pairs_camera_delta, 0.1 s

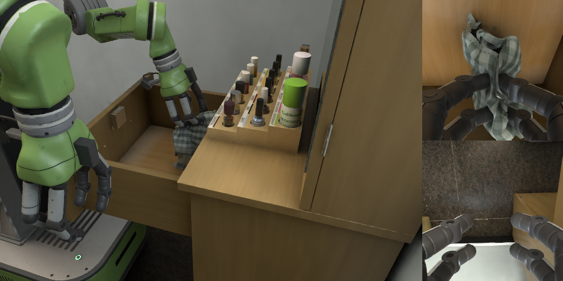R -186 103 465, -1 82 58, 30 -55 78, 37, tips 19 -27 147, 18 27 147, -18 26 147, -18 -27 146. L -41 -47 814, 34 79 51, 29 -60 74, 3, tips 19 10 145, 18 -8 145, -18 -4 142, -18 14 146. Base. Camera 564, 1 -82 -57

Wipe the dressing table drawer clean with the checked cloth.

R: position x=+0 y=+0 z=+0 rotation rx=+0.1 ry=+0.0 rz=+0.0 grip=+1 thumb thumb_x=+0 thumb_y=+0 thumb_z=+0 index index_x=+0 index_y=+0 index_z=+0 middle middle_x=+0 middle_y=+0 middle_z=+0 ring ring_x=+0 ring_y=+0 ring_z=+0 | L: position x=+2 y=+1 z=+2 rotation rx=-2.3 ry=-4.3 rz=-3.3 grip=-3 thumb thumb_x=-1 thumb_y=-13 thumb_z=-6 index index_x=+0 index_y=+18 index_z=-9 middle middle_x=+0 middle_y=+10 middle_z=-4 ring ring_x=+0 ring_y=-19 ring_z=-9 | base forward=+0 left=+0 turn_left=+0.0
